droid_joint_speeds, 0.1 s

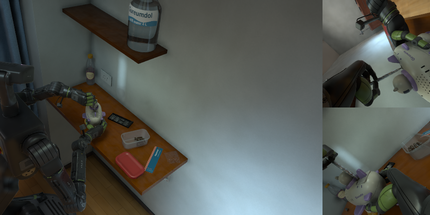R joints 10 23 -44 122 -24 -39 132, 458 17 80, 45 88 -11, 89 -46 -3, 73, tips 16 3 125, 21 92 126, 4 90 125, -12 85 121, -28 104 102. L joints 43 34 -39 134 37 -52 -57, 473 23 232, 97 -20 -17, 20 98 0, 0, tips 16 -39 105, 19 -55 108, 7 -46 63, -10 -44 56, -22 -42 50. Torso joints 354. Base. Camera -286 -1063 1271, 61 49 -62, 71 -69 14

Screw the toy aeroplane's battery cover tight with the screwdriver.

[0.00, 0.00, 0.00, 0.00, 0.00, 0.00, 0.00, 0.40, 0.000, 0.000, 0.000, 0.000, 0.000, 0.000, 0.000, 0.000, 0.000, 0.000, 0.000, 0.000, 0.000, 0.000, 0.000, 0.41, 0.57, -0.34, -0.43, 1.87, 0.92, -1.31, 1.00, 0.000, 0.000, 0.000, 0.000, 0.000, 0.000, 0.000, 0.000, 0.000, 0.000, 0.000, 0.000, 0.000, 0.000, 0.000, 0.000, 0.000, 0.000, 0.00]
